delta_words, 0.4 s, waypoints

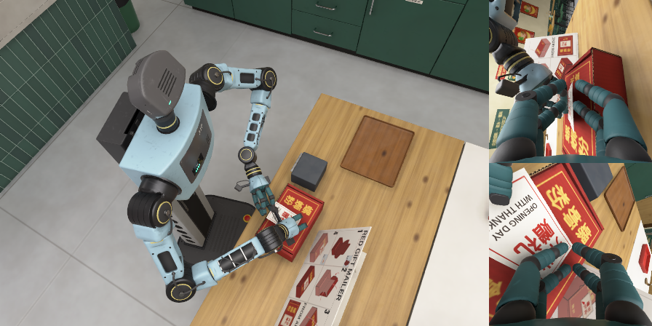R 66 1203 405, 46 74 49, 79 -59 15, 4, tips 18 -10 131, 19 10 131, -19 11 131, -19 -7 130. L -44 1183 450, 30 29 -91, -32 93 19, 12, tips 18 14 131, 19 -14 131, -19 -14 131, -19 11 130. Base. Camera 2088, -10 87 48, 99 11 0

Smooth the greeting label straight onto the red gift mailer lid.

R down 7 tipleft 1 open 1i500500500m500500500r500464506 L right 1 near 1 tipaway 0 open 1t500500500i500499500m500500500r500503501 B500500500
